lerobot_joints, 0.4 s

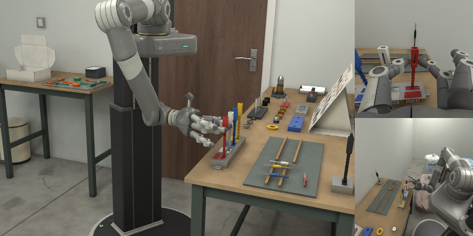R joints 53 86 15 119 -45 -95 91, 543 -12 127, 88 47 -3, 47 -88 0, 22, tips 0 -24 175, 30 99 174, 0 22 178, -30 107 171. Torso joints 971. Base. Camera 1550 -913 556, -79 55 -28, 57 82 2
{"j1.pos": 52.7, "j2.pos": 86.1, "j3.pos": 14.9, "j4.pos": 118.8, "j5.pos": -44.6, "j6.pos": -95.1, "j7.pos": 91.3, "grip.pos": 15, "thumb_x.pos": 0.0, "thumb_y.pos": -23.5, "thumb_z.pos": 175.3, "index_x.pos": 30.3, "index_y.pos": 98.5, "index_z.pos": 174.1, "middle_x.pos": 0.0, "middle_y.pos": 21.9, "middle_z.pos": 177.8, "ring_x.pos": -30.3, "ring_y.pos": 107.3, "ring_z.pos": 170.6, "t1.pos": 971.4, "forward.pos": 0.0, "left.pos": 0.0, "turn_left.pos": 0.0}

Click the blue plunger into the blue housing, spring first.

{"j1.pos": 52.7, "j2.pos": 86.1, "j3.pos": 15.0, "j4.pos": 118.8, "j5.pos": -44.6, "j6.pos": -95.0, "j7.pos": 91.3, "grip.pos": 20, "thumb_x.pos": 0.0, "thumb_y.pos": -27.9, "thumb_z.pos": 175.2, "index_x.pos": 30.3, "index_y.pos": 123.3, "index_z.pos": 158.6, "middle_x.pos": 0.0, "middle_y.pos": 25.4, "middle_z.pos": 177.8, "ring_x.pos": -30.3, "ring_y.pos": 123.5, "ring_z.pos": 157.9, "t1.pos": 971.3, "forward.pos": 0.0, "left.pos": 0.0, "turn_left.pos": 0.0}
